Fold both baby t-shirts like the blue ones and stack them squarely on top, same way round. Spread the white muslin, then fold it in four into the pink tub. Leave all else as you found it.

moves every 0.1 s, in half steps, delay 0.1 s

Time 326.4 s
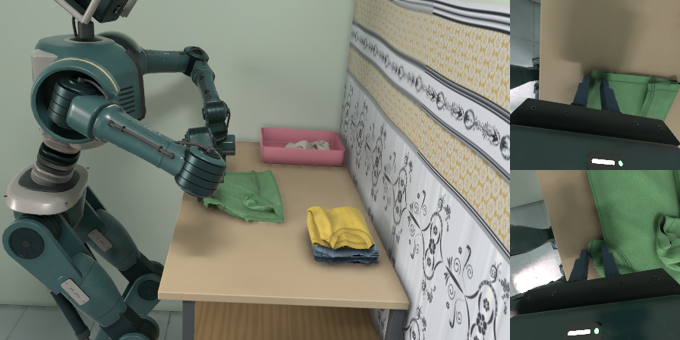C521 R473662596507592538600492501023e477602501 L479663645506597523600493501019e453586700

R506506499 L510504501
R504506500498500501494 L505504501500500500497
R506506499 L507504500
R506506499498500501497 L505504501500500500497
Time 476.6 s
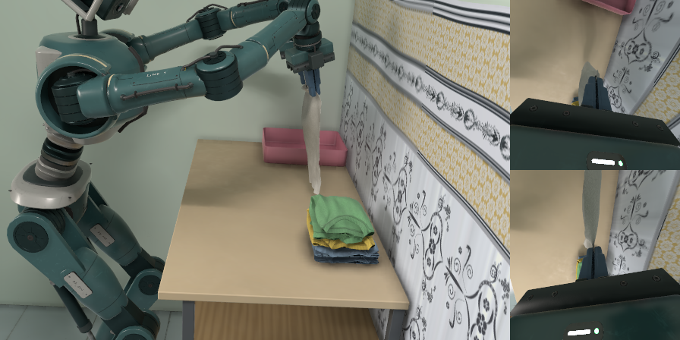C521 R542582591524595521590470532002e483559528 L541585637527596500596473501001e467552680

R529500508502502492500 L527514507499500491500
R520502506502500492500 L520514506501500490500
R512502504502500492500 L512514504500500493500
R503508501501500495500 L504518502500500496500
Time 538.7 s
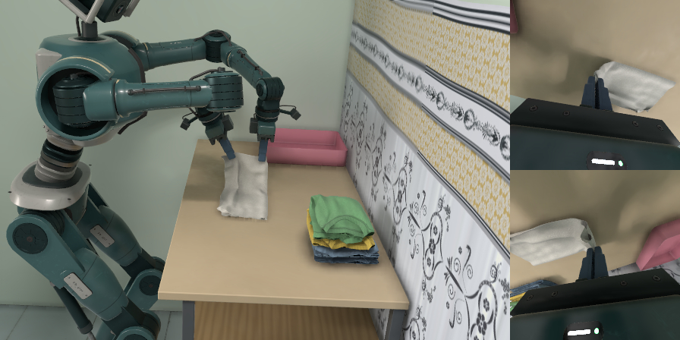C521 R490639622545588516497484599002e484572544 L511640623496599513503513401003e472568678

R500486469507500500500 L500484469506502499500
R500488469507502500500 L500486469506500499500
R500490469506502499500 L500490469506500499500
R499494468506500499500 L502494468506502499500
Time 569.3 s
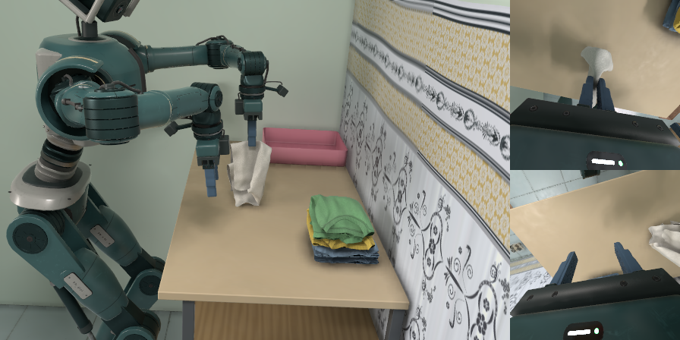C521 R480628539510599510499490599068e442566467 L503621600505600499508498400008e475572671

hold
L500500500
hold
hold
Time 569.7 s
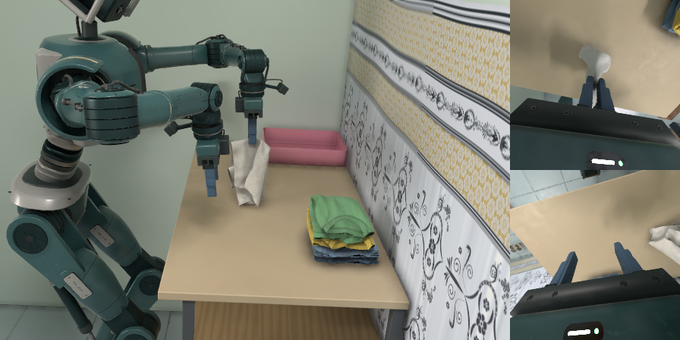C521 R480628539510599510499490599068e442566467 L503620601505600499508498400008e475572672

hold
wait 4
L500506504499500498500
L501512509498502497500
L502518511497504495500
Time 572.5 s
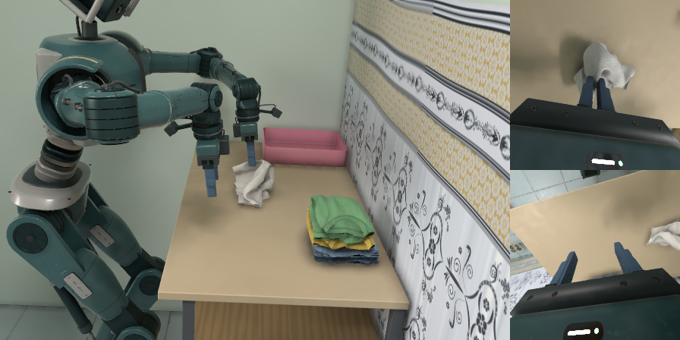C521 R480628539510599510499490599068e442566467 L504644619514599489501489401008e465585692

L500524519498500504500
L500522519498500504500
L500522519498500504500
L500522519498500504500
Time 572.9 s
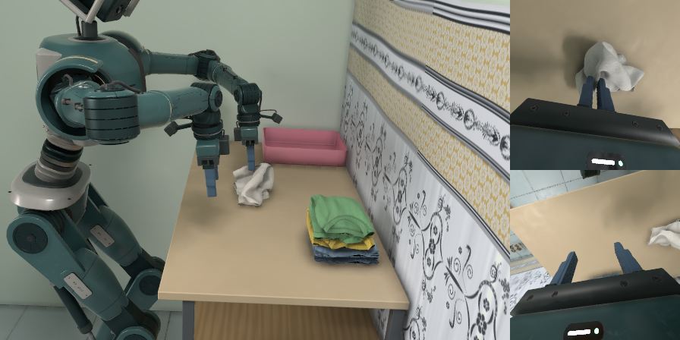C521 R480628539510599510499490599068e442566467 L504649623511599487501487401008e463587695

L501522521497500502500
L500522519497500502500
L500522519498500504500
L499522517498502504500
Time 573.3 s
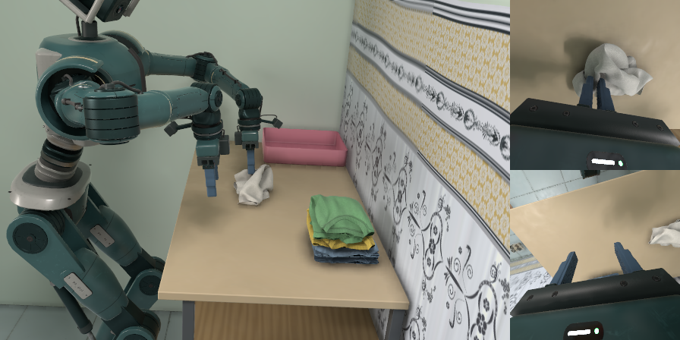C521 R480628539511599510499490599068e442566467 L504654628508599485501485401008e460590699

L500522519498502504500
L500522519498500504500
L502518518498500504500
L499512510
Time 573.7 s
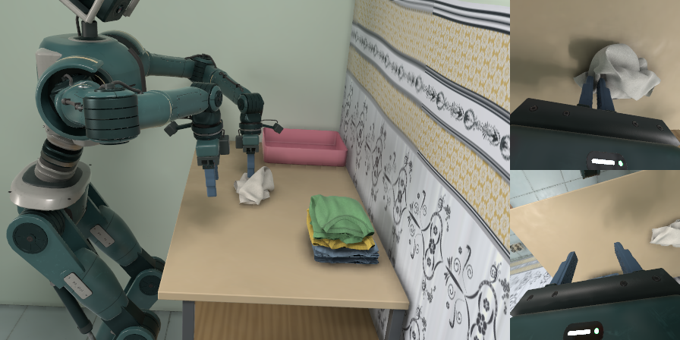C521 R480628539511599510499490599068e442566467 L504658631506598484501483401008e458591700

hold
L500500500
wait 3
L500500500500500500510
hold
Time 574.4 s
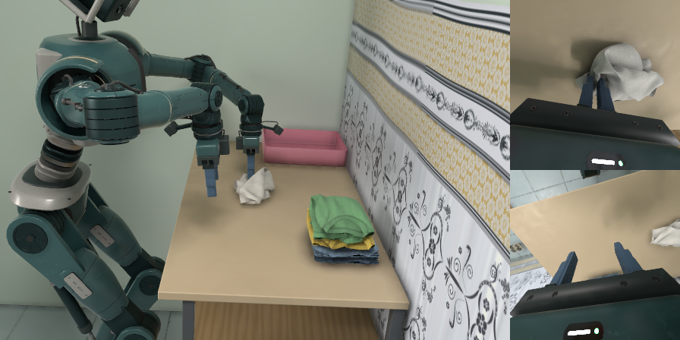C521 R480628539511599510499490599068e442566467 L504659632505598483501483401008e457592701

L500500500500500500509
L500498500
L498498501500500500510
L498496501
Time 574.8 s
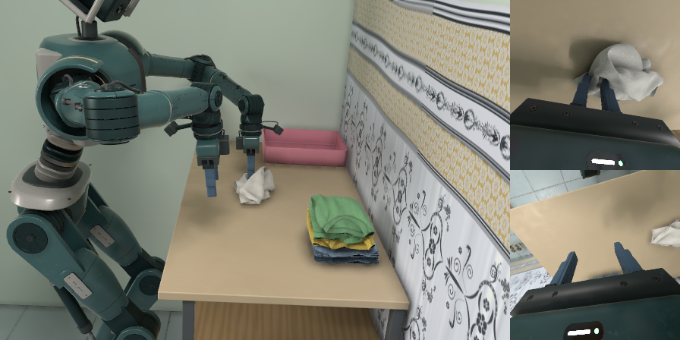C521 R480628539510599510499490599068e442566467 L504659632505598483501483401026e457592701

L500492500
L501482497
L499472498503500501500
L500460500505500501500
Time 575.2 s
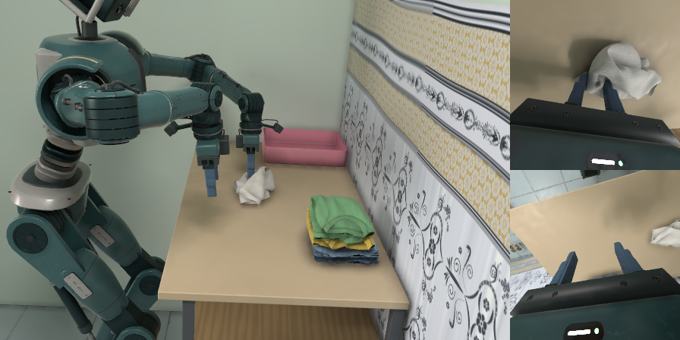C521 R480628539510599510499490599068e442566467 L504657632505598483501483401031e457591701

L502452499e508470498
L501450497504500502503
L501456497504500502500
L502468496504500502500
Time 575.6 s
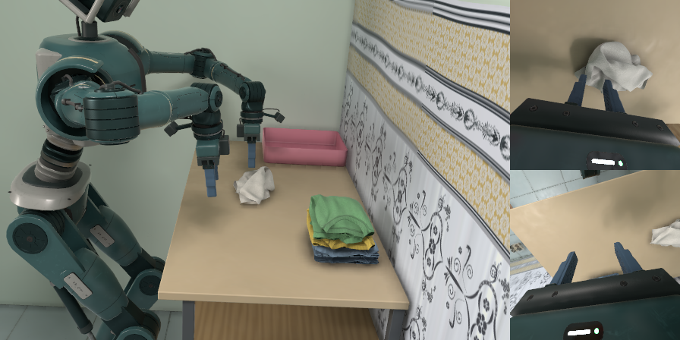C521 R480628539510599510499490599068e442566467 L504648632504599486501486401032e459586701

L502480496
L503492493503500501500
L504498488503500501500
L505500481504500502500
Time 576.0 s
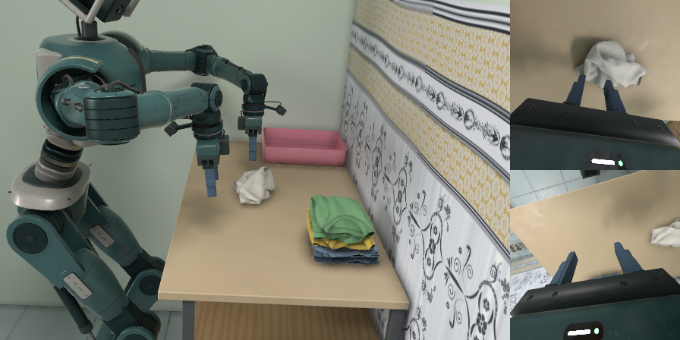C521 R480628539511599510499490599068e442566467 L504643631503599488501488401034e460584699

L505500474
L508500467503500501500
L508500460503502501500
L508500455503502501500
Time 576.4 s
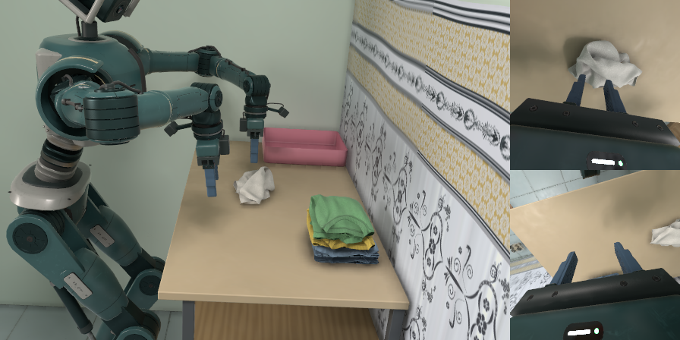C521 R480628539511599510499490599068e442566467 L506643626502599490501490401034e464584694

L509500450503500501500
L509500445503498501500
L510500440503500501500
L511500437503500501500e528496438
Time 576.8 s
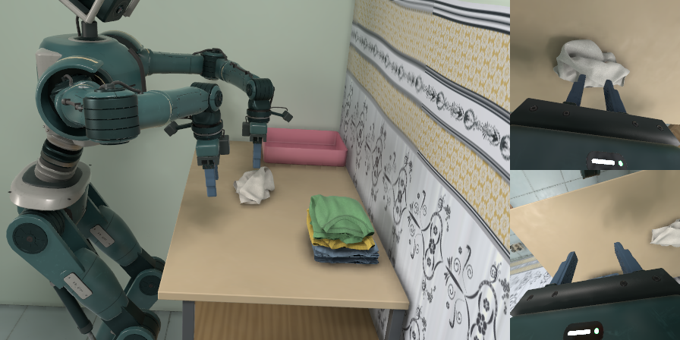C521 R480628539511599510499490599068e442566467 L508643614501600492501492400034e471584682

L512500436503500501500e526496435
L513500433503500501500e524496432
L509500445e518498442
L504500472
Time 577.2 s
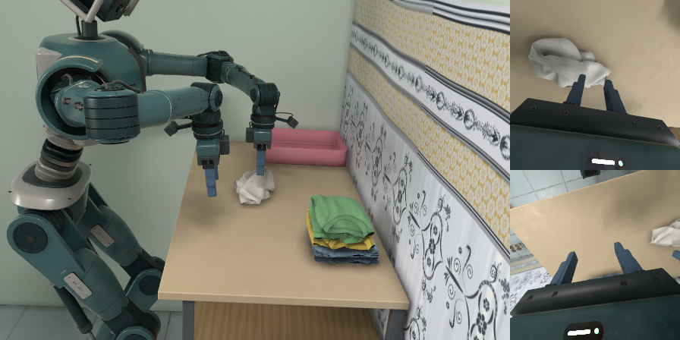C521 R480628539511599510499490599068e442566467 L510643602500600494501494400034e475584671

L500500493500500500500
hold
hold
R504504518500502500497 L495494519
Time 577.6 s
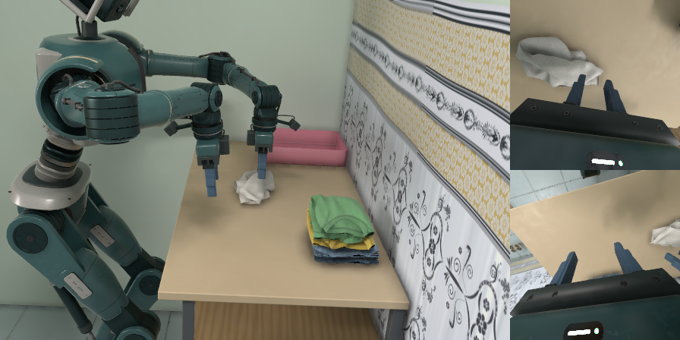C521 R480628539511599510499490599068e442566467 L511643598500600495501495400034e476583667

R510510536503506501493 L491488538497500499500
R514514546503506501500e545482531 L487486548
R513514544502508499496 L485486544498500501497
R512514542502508499500 L483488541498500501497
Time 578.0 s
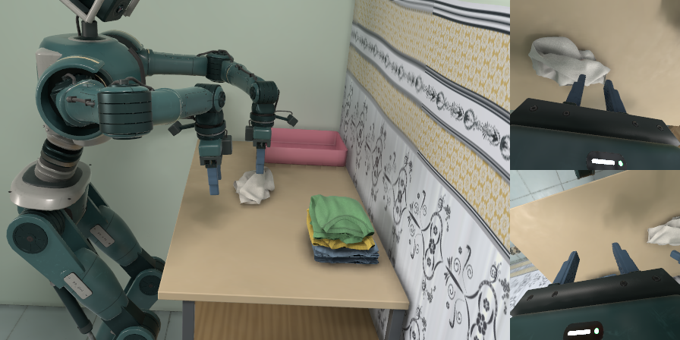C521 R482629545510599511502489599061e448564471 L509641604500600494501494400034e474583674

R512514542503506501496 L485488540
R514516543503506501500 L486492539498500501500
R513516541502506499496 L486492534498500501500
R513518541502508499500 L485496533
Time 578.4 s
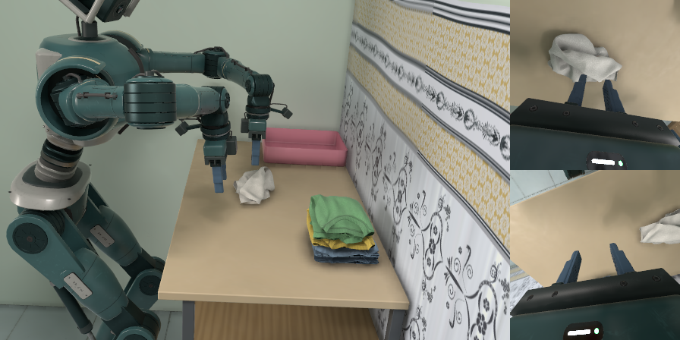C521 R485632554511599512507488599053e457562478 L506639613500600493501493400031e471582683

R514518543502508499496 L484496528498500501500
R514518543502506499500 L483498527497500499500
R516518542503506501496e533498538 L484500524e486494530
R515518540501508502500 L484502524498500501500
